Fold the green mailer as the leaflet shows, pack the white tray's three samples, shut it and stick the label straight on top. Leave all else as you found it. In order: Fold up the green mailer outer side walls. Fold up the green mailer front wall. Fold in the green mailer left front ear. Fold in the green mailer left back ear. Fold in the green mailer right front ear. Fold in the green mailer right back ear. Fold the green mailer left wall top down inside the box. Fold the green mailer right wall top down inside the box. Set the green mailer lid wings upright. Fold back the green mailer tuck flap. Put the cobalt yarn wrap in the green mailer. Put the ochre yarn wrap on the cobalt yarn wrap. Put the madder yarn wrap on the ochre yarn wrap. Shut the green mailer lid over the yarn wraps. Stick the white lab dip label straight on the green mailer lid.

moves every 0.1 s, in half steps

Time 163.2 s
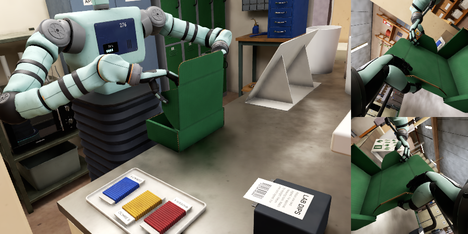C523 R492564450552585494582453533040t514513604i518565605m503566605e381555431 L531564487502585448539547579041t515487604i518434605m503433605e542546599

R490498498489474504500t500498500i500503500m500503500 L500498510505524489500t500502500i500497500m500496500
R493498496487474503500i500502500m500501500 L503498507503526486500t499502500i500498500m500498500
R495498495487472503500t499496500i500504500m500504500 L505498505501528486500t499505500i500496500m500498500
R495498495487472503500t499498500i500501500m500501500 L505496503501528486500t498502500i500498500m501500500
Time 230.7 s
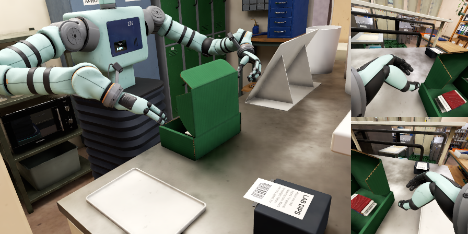C523 R481570424548574547568502427039t513513605i518565605m504566605e370532432 L557566491445561443427498568030t513482605i518439605m504440605e538556600

R476498489 L486496479500504498500 B499504511
R483496494500502500500 L488496487 B500502508
R490496498500502500500 L493496492 B500501505
R496498499
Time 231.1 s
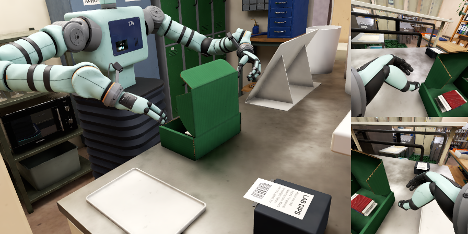C523 R481570424548574547568502427039t513513605i518565605m504566605e371529432 L557566492446562443426498568030t513482605i518439605m504440605e537556600

hold
hold
hold
hold
Re500542508
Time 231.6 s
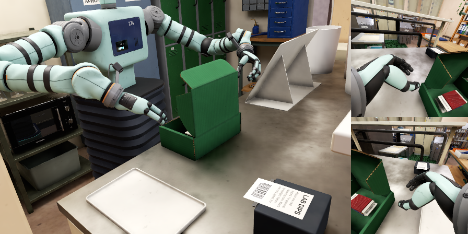C523 R481570424548574547568502427039t513513605i518565605m504566605e371529432 L556566492446562443426498568030t513482605i518439605m504440605e537556600

Re502586521
Re508604528
Re519606535
Re530604539
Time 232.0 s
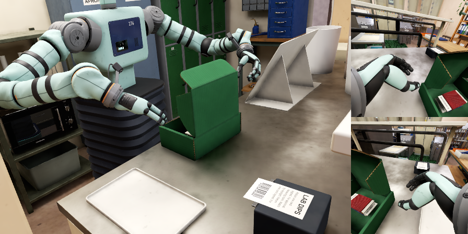C523 R481570424548574547568502427039t513513605i518565605m504566605e373550438 L556566492446562443426498568030t513482605i518439605m504440605e537556600

Re542598542
Re551592546
Re563586549
Re571576550
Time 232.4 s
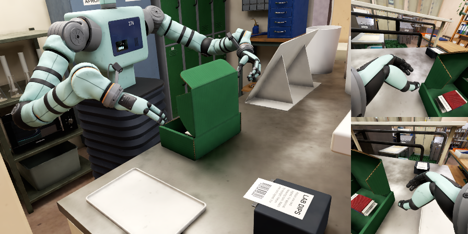C523 R481570424548574547568502427039t513513605i518565605m504566605e383570449 L557566492446562443426498568030t513482605i518439605m504440605e537556600

Re579566550
Re560542536
hold
hold
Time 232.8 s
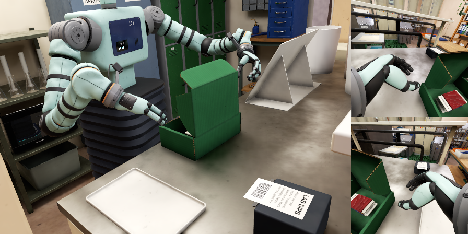C523 R481570424548574547568502427039t513513605i518565605m504566605e395580456 L557566492446562443426498568030t513482605i518439605m504440605e537556600

hold
hold
Le482530482
Le463556463
